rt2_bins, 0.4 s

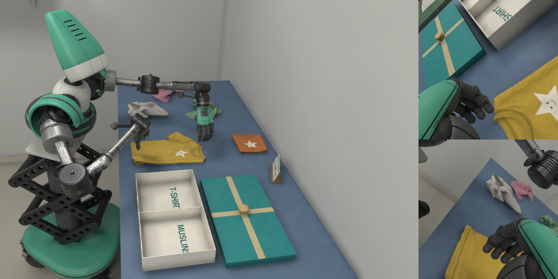R 361 -66 105, -3 17 -98, -21 96 17, 47, tips 15 16 124, 21 78 126, 4 77 126, -13 78 122, -28 80 109. L 629 39 101, -3 12 -99, -21 97 12, 46, tips 15 -16 124, 21 -78 125, 4 -77 125, -12 -78 121, -28 -80 109. Base. Camera 652 -1448 990, 1 85 -52, 100 3 7

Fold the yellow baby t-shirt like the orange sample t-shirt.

0 123 154 151 97 122 128 131 128 128 128 128 128 128 128 128 128 128 128 128 128 128 128 116 177 151 107 125 128 132 128 128 128 128 128 128 128 128 128 128 128 128 128 128 128 128 128 128
